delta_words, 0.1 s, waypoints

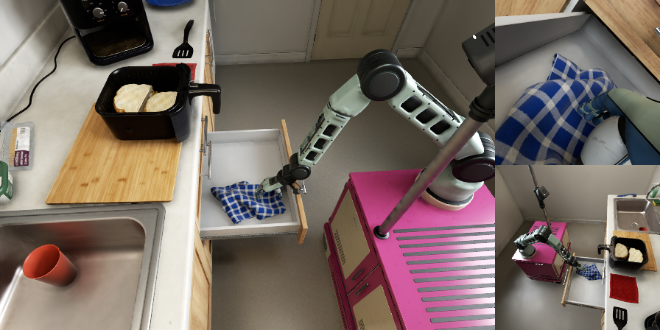R 88 1024 642, -1 100 0, -100 -1 -6, 81, tips 13 -10 103, 18 89 104, 3 89 106, -11 90 102, -23 86 87. Camera 1543, 0 78 62, 100 1 0

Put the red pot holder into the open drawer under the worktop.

R up 11 away 1i500500500m500500500r500500500l499502499
